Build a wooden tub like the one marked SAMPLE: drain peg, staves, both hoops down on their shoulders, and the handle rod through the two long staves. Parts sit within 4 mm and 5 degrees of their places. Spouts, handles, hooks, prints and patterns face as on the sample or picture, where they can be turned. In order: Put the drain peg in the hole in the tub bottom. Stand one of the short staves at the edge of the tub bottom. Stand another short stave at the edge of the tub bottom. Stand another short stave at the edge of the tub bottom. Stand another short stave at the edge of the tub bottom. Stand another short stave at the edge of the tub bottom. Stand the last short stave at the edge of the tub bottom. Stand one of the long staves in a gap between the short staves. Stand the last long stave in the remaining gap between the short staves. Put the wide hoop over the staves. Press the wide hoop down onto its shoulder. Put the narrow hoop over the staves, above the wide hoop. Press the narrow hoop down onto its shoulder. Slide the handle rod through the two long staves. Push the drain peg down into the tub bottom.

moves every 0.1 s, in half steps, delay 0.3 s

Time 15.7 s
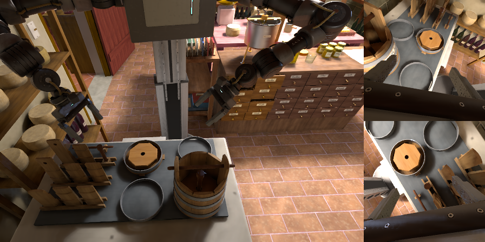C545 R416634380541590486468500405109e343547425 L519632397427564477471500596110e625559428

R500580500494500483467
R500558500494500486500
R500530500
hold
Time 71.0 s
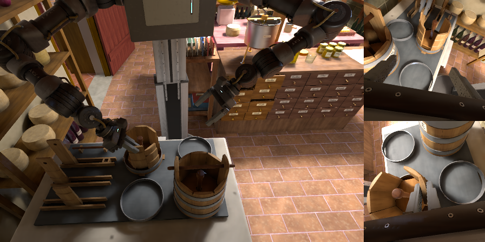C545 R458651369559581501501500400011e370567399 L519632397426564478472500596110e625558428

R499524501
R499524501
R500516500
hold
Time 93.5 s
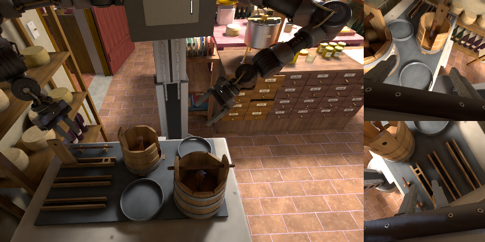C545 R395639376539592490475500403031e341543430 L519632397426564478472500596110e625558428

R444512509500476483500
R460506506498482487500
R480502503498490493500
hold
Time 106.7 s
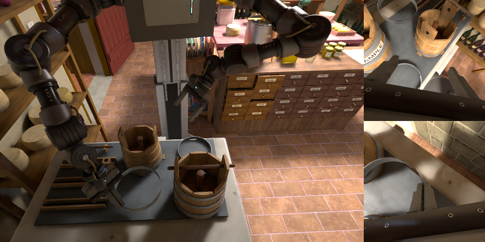C545 R448660322541585467438499422003e392560385 L497636405444575465446499584102e595563407

R496420547500490500500 L432506526510470487500
R498432571500482500500 L439506522511470486500e306462504
R500448589501476499500 L451506516513468487500e350474516
R504460596501472499500 L458504512514468488500e387482521
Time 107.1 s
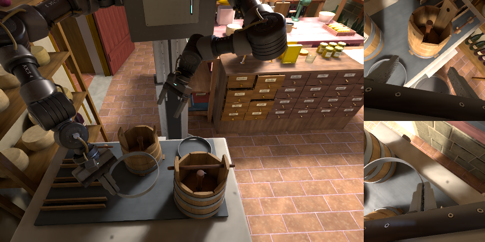C545 R448644326541585467438500421003e385550386 L483637410457581462433499574102e563557397

R506478600501474499500 L466504503514468488500e417488520
R506492600501478499500e454504533 L469504498514470488500e438496518
R503508598501486499500 L470504491514472491500e463514515
R501520591 L470502485513474493500e483538512
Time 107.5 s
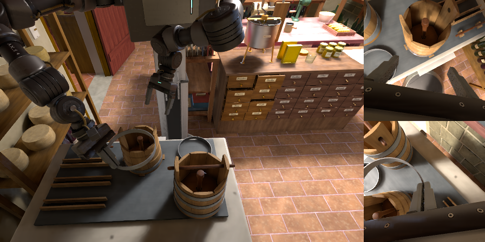C545 R448634343546585474452499412003e375541391 L472638413472588461419499558102e532551398

R501524576503498500500 L477502475508484494500e493526507
R502518555 L484502471504494499500e501506501
R503510531 L491500475e504494499
Le501492499
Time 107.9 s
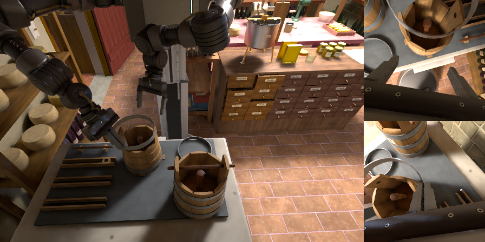C545 R448637364548585478460499408003e366543398 L466639410485593466409500541102e523555402

hold
R500498500501500499500
hold
hold
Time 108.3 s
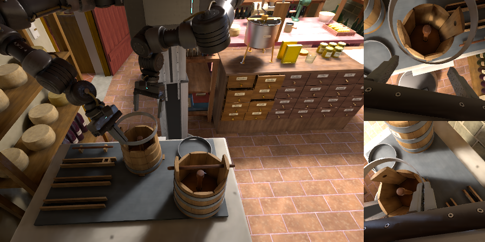C545 R448638368548585479460500408003e365545399 L465639407485593466409500541102e523554401

L497498492
L493498482500498500500
R501498504 L490500479
R503498508 L491500483
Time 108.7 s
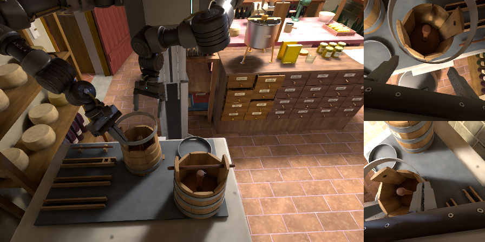C545 R448638368548585479460500408003e365545399 L464639407485593466409500541102e523554401

R504498513 L493500485
R507500518501498499511 L493498485
R510502524 L494498486496500501500
R513502530 L494496486
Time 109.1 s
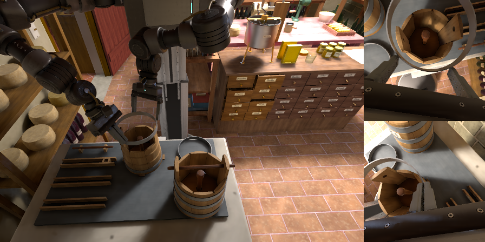C545 R448638368548585478459499409003e365545399 L463639404485593467408500540102e523553401

R512502522504498499500
hold
hold
hold
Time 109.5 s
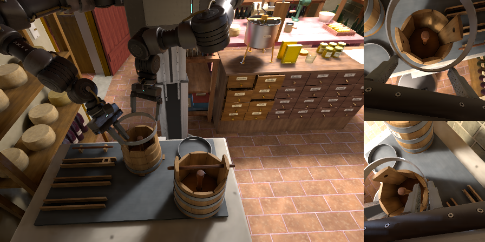C545 R449638369548585476459498409017e364545399 L462639403486594468408500539103e523553401

R509504520504496499507
hold
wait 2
R512504522513496513510
R512506525520496525511
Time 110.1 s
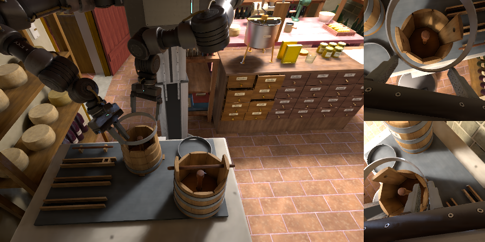C545 R449638369547585476458497409017e364545399 L462639403486594468408500539103e523553401

R512502520522496535500
R512504522520496536500
R510504521520498536500
R507504521522498535500
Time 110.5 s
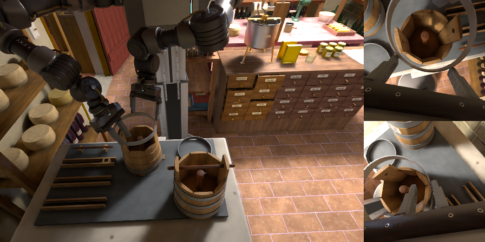C545 R449638370537591482459498409030e374540392 L462639403487594467408500539103e522553401

R506504520522498535507
R505504518522498535500
R507504518522498535500
R509502517520498534500e590508476
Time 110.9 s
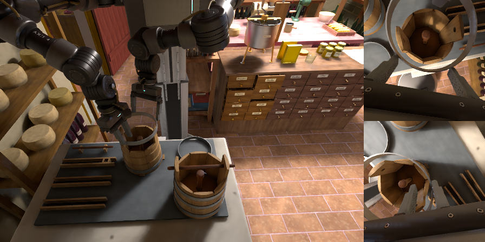C545 R449638371516598490459498409031e388535384 L463639403487594468408500538103e522553402

R512502517516498521500e558518486
R510502518
hold
hold
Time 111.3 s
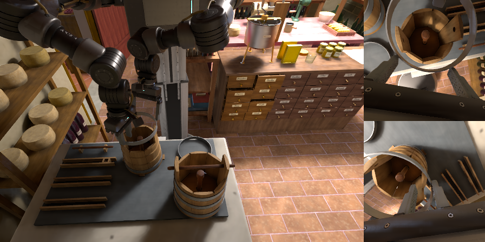C545 R449638371490599501460497409031e408533378 L462639403487594468408500538103e522553402

hold
hold
R513502515
R513506515507500498500 L497500486
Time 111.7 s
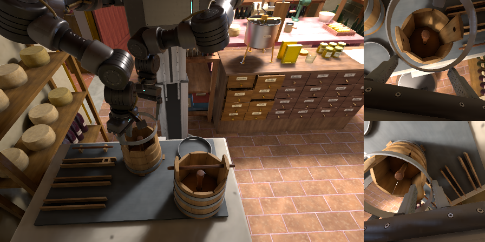C545 R448638371486599503460497408032e410534377 L462639403487594468408500539103e523553401

R512514517 L497508486496502504500
R512526517507500498500 L496518487
R512536517 L497530486
R512544517 L497538486
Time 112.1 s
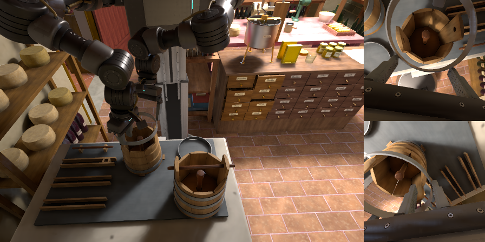C545 R449639371485599504460497409031e411535377 L463640403486594468408500539103e523554401

R510546515 L496540485494502503500
R510548515 L494542486
R510548515 L494542486494502503500e507536507
R512548517 L494540486e511550511
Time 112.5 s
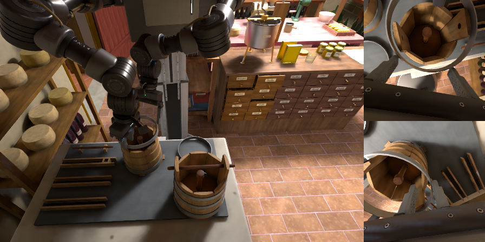C545 R449644371485599504460498409031e412539377 L463645403486594469408499539103e524558402

R512546517e503548503 L496540487e514550511
R513542515e499550504 L496536487e513542510
R512536517 L496528487e510534510
R510530515 L493522487e511530508
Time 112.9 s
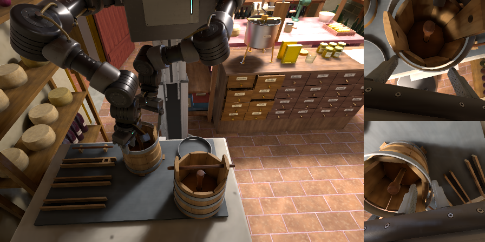C545 R449655371485599504459498409031e414548377 L463656403486594469408499539103e526569404

R512528517 L493520487e511528508
R512528517 L494522489e511528508
R512528517 L494522486e511528508
R512528517 L494522486e511528508
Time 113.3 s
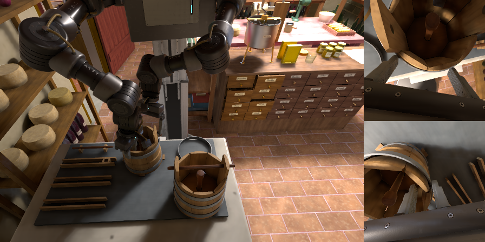C545 R449660371485599504460498409031e414552378 L463661403486594469408499539103e527574406

R512528517 L494522486e510528510
R512522517 L494516486e509520508
hold
R512506517
